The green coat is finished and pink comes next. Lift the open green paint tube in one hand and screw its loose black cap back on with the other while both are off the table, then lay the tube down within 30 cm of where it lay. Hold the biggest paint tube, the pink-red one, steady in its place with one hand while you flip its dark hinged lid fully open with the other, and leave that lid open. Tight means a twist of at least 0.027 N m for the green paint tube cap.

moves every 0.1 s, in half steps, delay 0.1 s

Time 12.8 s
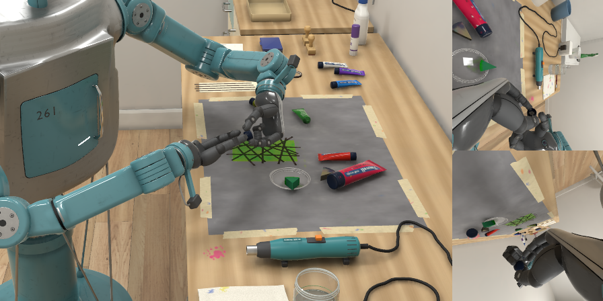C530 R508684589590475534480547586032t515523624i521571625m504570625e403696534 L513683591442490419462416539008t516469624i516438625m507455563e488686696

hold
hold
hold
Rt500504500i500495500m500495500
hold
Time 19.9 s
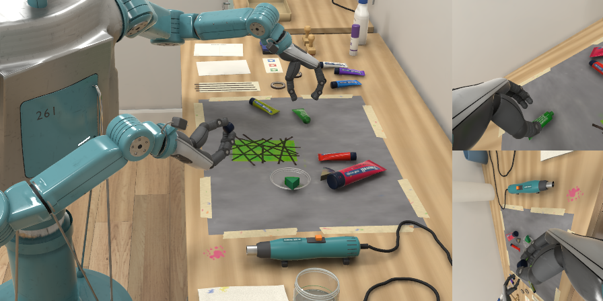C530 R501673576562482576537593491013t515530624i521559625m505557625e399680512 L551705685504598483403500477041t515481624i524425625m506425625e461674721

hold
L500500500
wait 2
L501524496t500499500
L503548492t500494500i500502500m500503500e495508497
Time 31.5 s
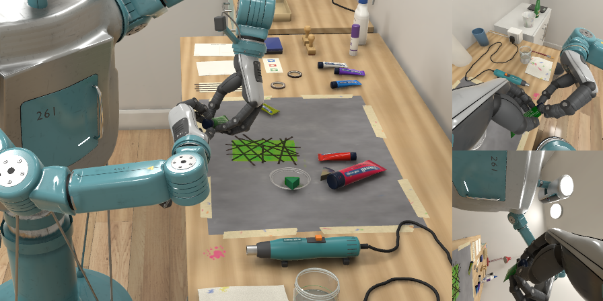C530 R491662563545537581460427555013t516531624i521559626m504557625e413667514 L497664570433574491436449558019t515471624i523439626m507436625e511604661

R500502500533524550500
R500502500533524550500
R500502500535526548500
R497500501535526548500
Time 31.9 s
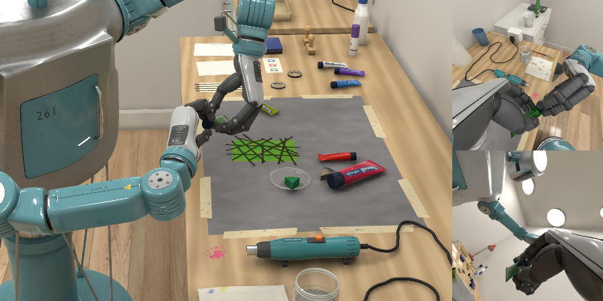C530 R491662563546534582500408538013t516531624i521559626m504557625e402675510 L497664570433574491436449558019t515471624i523439626m507436625e511604661

R497500501535526548500
R499500502535526548500
R499502502531522546500
R500500500527520538500
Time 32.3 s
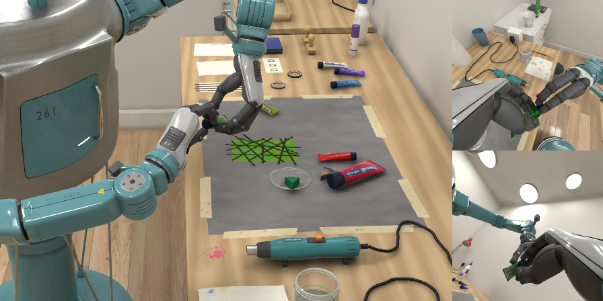C530 R491662563549532581539409513013t516530624i521559626m504557625e392678506 L497664570433574491436449558019t515471624i523439626m507436625e511604661

R500500500516512523500
R500500500506504509500
Rt501510497m500498499
Rt501508498i500493498m500499500
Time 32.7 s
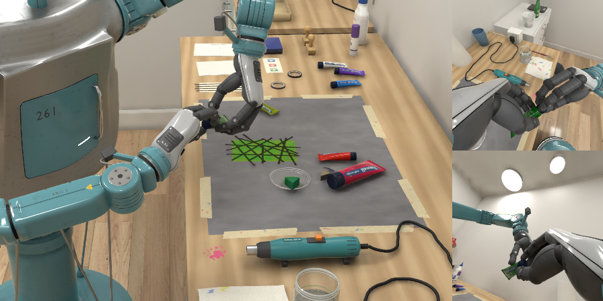C530 R491662563549531581549413504013t516530624i521559626m504557625e389678505 L497664570433574491436449558019t515471624i523439626m507436625e511604661

hold
hold
Rt500504499i499496499
Rt500499500i499500500m500500499
Ri500501500m500501500
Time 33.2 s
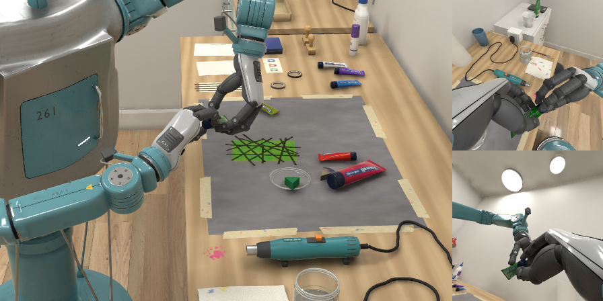C530 R491662563550531581549413504014t516530624i521560626m504557626e389678505 L497664570433574491436449558019t515471624i523439626m507436625e511604661

Rt500499500i500502500m500502500
Rt500498500i500502500m500503500
Rt500497500i500503500m500503500
Rt500494500i500507500m500509500
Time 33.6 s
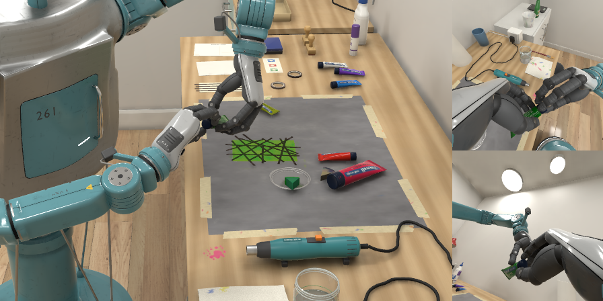C530 R491662563549531581549413504019t515528625i521562626m504560625e389678505 L497664570433574491436449558019t515471624i523439626m507436625e511604661

Rt500497500
Rt500499500
Rt500501500
R500500500487494484500
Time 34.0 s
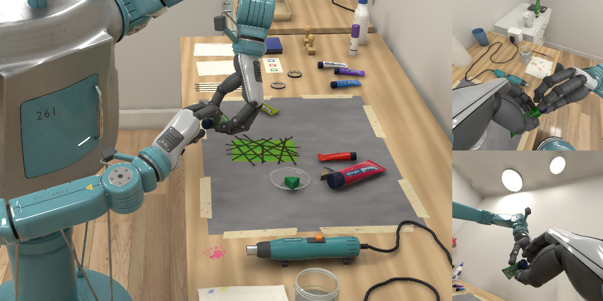C530 R491662563549531581549413504029t515524625i521568626m504568626e389678505 L497664570433574491436449558019t515471624i523439626m507436625e511604661

R500500500463482452500t500501500
R500500500447472429500
R502500501444468422500
R499500502447466422500
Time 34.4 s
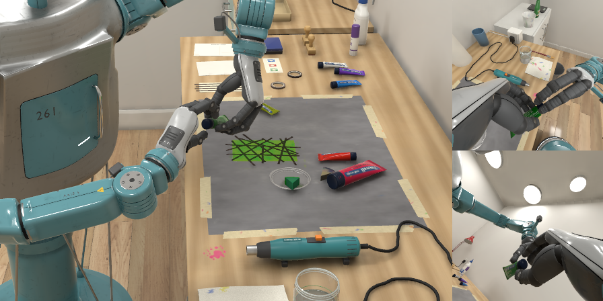C530 R491662563550534579512406533029t515525625i521569626m504568626e399676509 L497664570433574491436449558019t515471624i523439626m507436625e511604661

R499500502447464422500
R500500500445464421500
R500500500445464421500
R500500500447464422500
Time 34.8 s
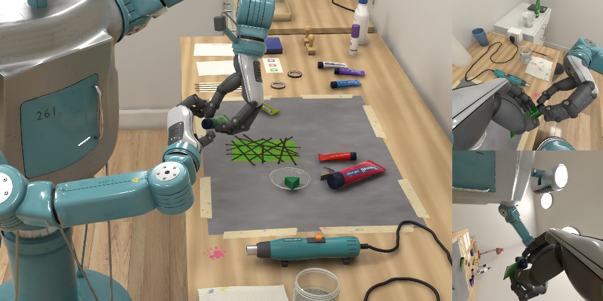C530 R491662563551534579451436559029t515525625i521569626m504568626e414666514 L497664570433574491436449558019t515471624i523439626m507436625e511604661

R500500500447464422500
R500500500447466422500 Lt501489497i499508497m499503499
R500500500447466422500
R499500502445464421500
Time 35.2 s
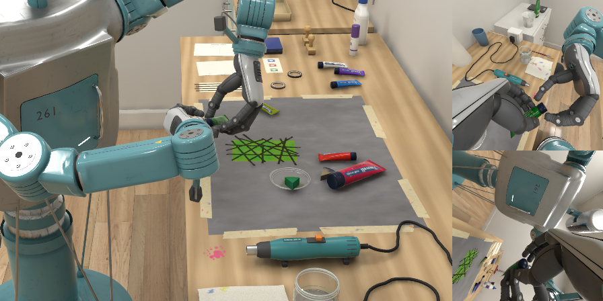C530 R491662563550534579416499554029t515525625i521569626m504568626e421654516 L497664570433574491436449558019t515471624i523439625m506436625e511604661

R500500500445466421500
R500498500447466422500
R500500500447466422500
R500500500448464420500
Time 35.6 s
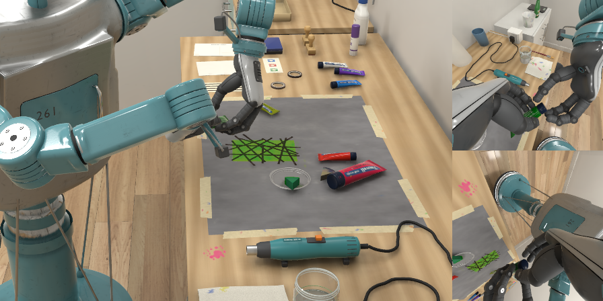C530 R491662563550535579425563520029t515525625i521569626m504568626e418648512 L497664570433574491436449558019t515471624i524439625m506436625e511604661

R500500500448464420500
R500498500447466422500
R500500500447466422500
R500500500450466421500
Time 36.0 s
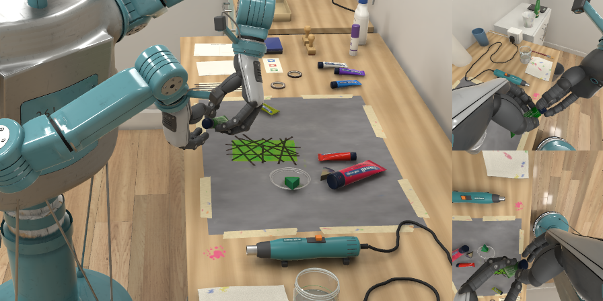C530 R491662563550535579474593475029t515525625i521569626m504568626e410648505 L497664570433574491436449558019t515471624i524439625m506436625e511604661

R500500500450466421500
R498500499447466422500
R500500500447466422500
R501500498450464421500
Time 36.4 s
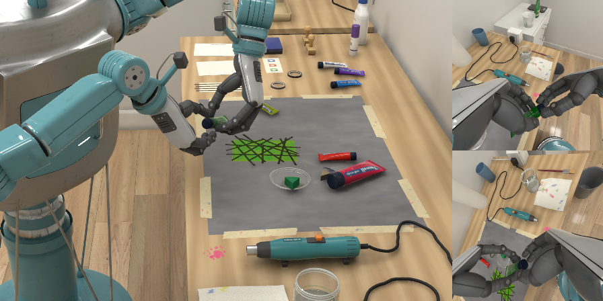C530 R491662563550535579537574444029t515525625i521569626m504568626e401653500 L497664570433574491436449558019t515471624i524439625m506436625e511604661

R501500498450464421500e444540486
R498500499460474438500
R497500501480488469500
hold
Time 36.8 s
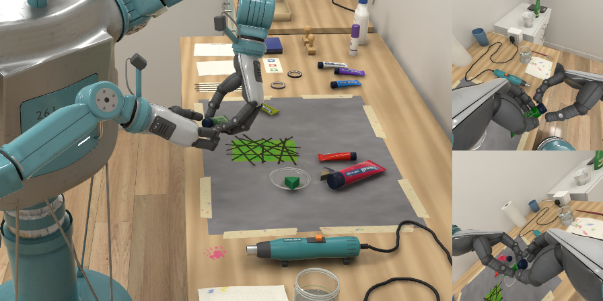C530 R491662563550535579576527440029t515525625i521569626m504568626e392659498 L496663570433574491436449558019t515471624i524439625m506436625e511604661

R503500499501500498500
hold
hold
Rt500506500i500492500m500494500
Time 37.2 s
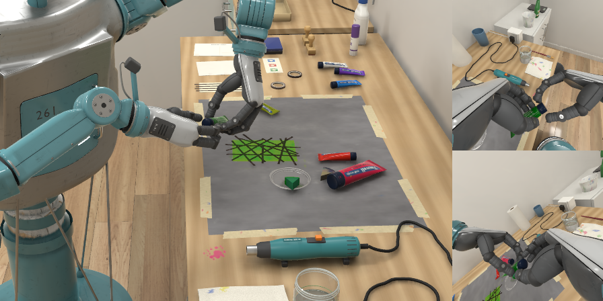C530 R491662563550534579576525441029t515525625i521569626m504568626e392659498 L497664570433574491436449558019t515471624i524439625m506436625e511604661

hold
Ri500492499m500494500
Rt500505500i500492499m500494500
Rt499500500i500497500m500494500
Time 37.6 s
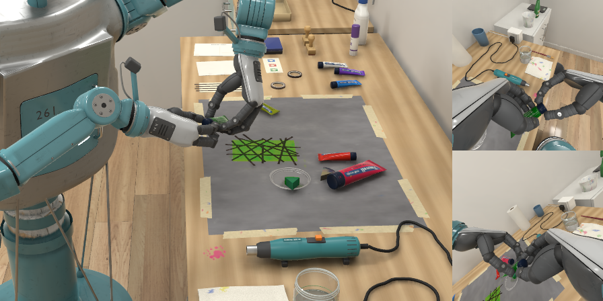C530 R491662563550534579576525441017t515530625i521561626m504561626e392659498 L497664570433574491436449558019t515471624i524439625m506436625e511604661

Rm500494500
Rt500500499i500499499m500494499
Rt500506499i500495499m500499499
Rt501511498i499493498m500499499
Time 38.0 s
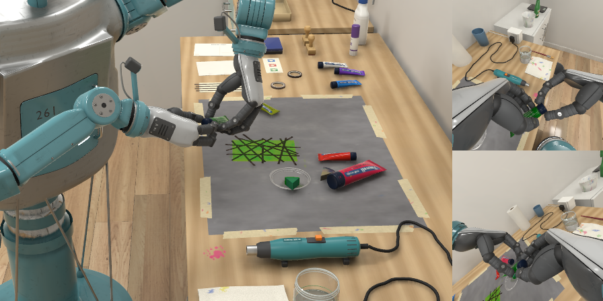C530 R491662563550534579576526441015t515528625i522560626m504556626e392659498 L497664570433574491436449558019t514471624i524440625m506436625e511604661

Rt501510498i499494498m500500499
Rt501508498m500498499
hold
hold
R500500500508506513500
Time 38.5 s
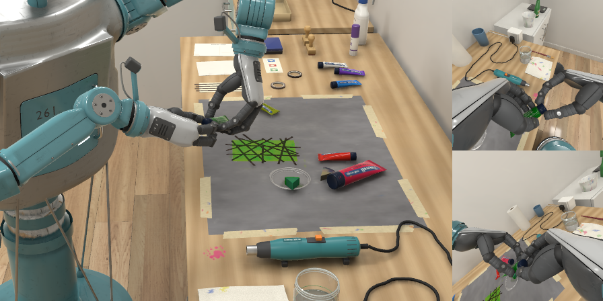C530 R491662563550534579576526441014t515530625i521560626m504557626e392659498 L497664570433574491436449558019t514471624i524439625m506436625e511604661

R498500499518512527500
R500500500526516540500
R500500500530520548500
R500500500531522551500
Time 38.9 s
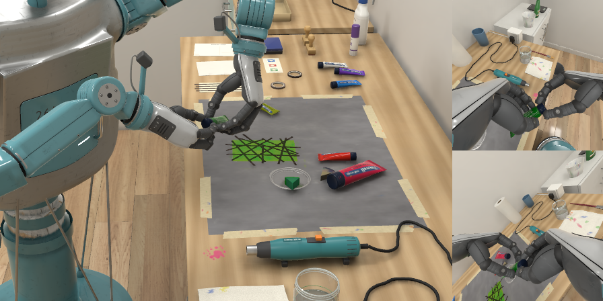C530 R491662563550534579559554440014t515530625i521559626m504557626e397655499 L497664570433574491436449558019t515471624i524439625m506436625e511604661

R500500500533522550500t500508498
R500500500533522550500t500509498i500493498
R500500500532522552500
R500500500532522552500
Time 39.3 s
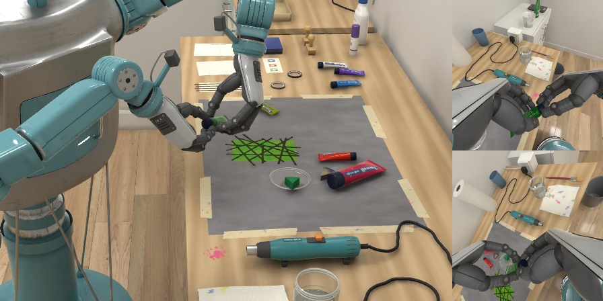C530 R491662563550534579523583449013t514530625i521559626m504557626e404650502 L497664570433574491436449558019t515471624i524439625m506436625e511604661

R500500500533522550500t502509498m501497499
R501500498532522549500
R500500500532522549500
R500500500533522550500
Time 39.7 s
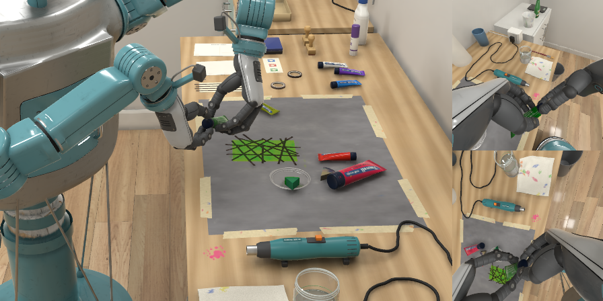C530 R491662563550534579483594470014t514530625i522559626m505557626e410648505 L497664570433574491436449558019t515471624i524439625m506436625e511604661

R500500500533522550500
R501500498532522552500
R500500500531522551500
R500500500532522549500
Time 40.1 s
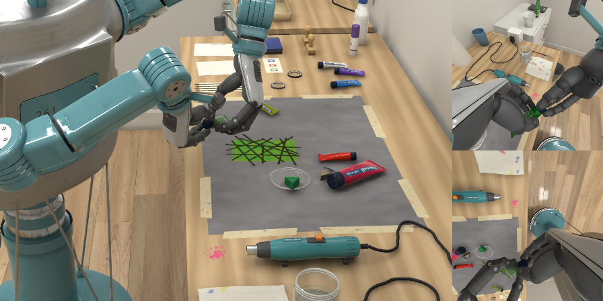C530 R491662563550535579446584497014t514530625i522559626m505557626e415647510 L497664570433574491436449558019t515471624i524439625m506436625e511604661

R500500500533522550500
R501500498533522550500
R501500498533522550500
R500502500533522550500 Lt500490497
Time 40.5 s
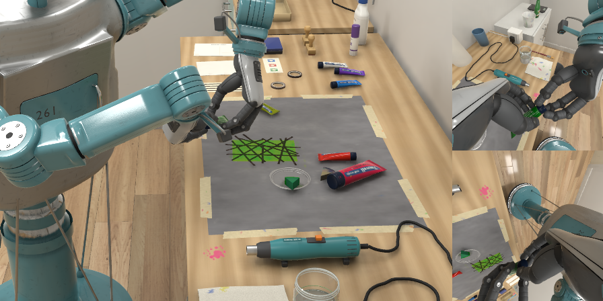C530 R491662563550535579421556526014t514530625i522559626m505557626e419649514 L497664570433574491436449558019t515471624i524439625m506436625e511604661

R500502500533522550500
R500500500532522549500
R500500500532522549500
R500502500533522550500t503510498m500497498
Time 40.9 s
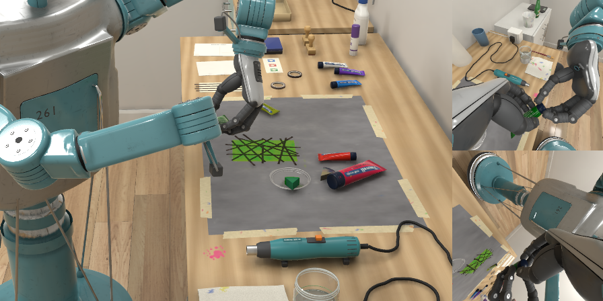C530 R491662564550535579413516548013t514530625i522559626m505558626e421652516 L497664570433574491436449558019t515471624i524439625m506436625e511604661

R501502498533522550500
R500500500533522550500
R500500500533524550500
R498500499533522550500
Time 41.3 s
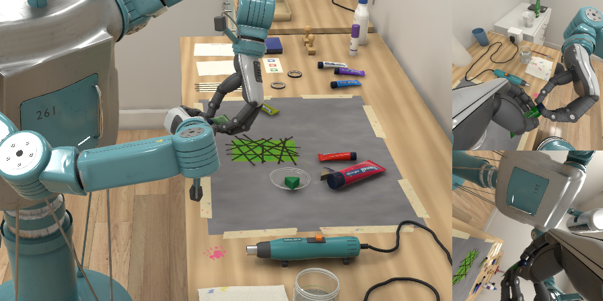C530 R491662564550535579425471560013t515531625i522560626m504558625e419659516 L497664570433574491436449558019t515471624i524439625m506436625e511604661

R498500499533522550500
R500500500533522550500
R500502500535522548500
R498502499533522547500
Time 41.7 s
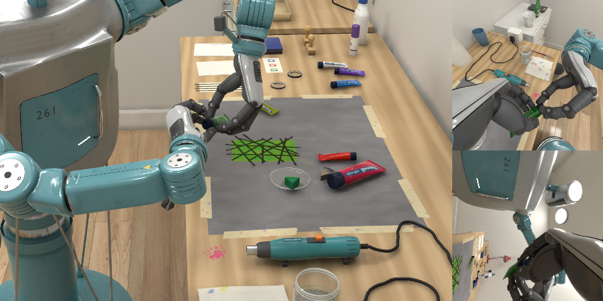C530 R491662564550535579453434558013t515531625i522560626m504558625e412668514 L497664570433574491436449558019t515471624i524439625m506436625e511604661

R498500499532522549500
R500500500533522550500
R500500500533524550500
R500500500533524550500
